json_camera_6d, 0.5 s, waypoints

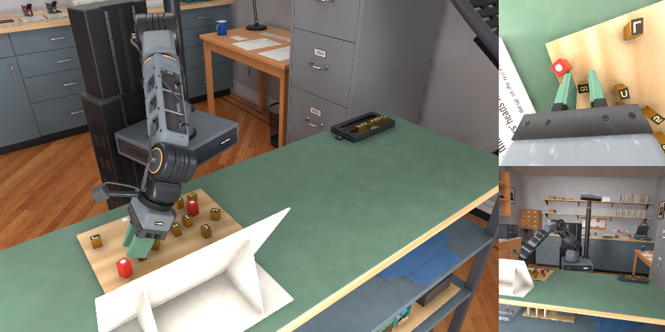R -224 159 788, -43 87 25, -47 -45 76, 22. Base. Camera 1442, -2 -86 -51
{"arm": {"position": [-0.224, 0.159, 0.788], "rotation": [-0.775, -0.206, -0.597, -0.467, -0.450, 0.761], "gripper": 0.022}, "base": [0.000, 0.000, 0.000]}

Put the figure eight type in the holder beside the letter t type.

{"arm": {"position": [-0.223, 0.140, 0.778], "rotation": [-0.777, -0.207, -0.594, -0.463, -0.451, 0.763], "gripper": 0.000}, "base": [0.000, 0.000, 0.000]}
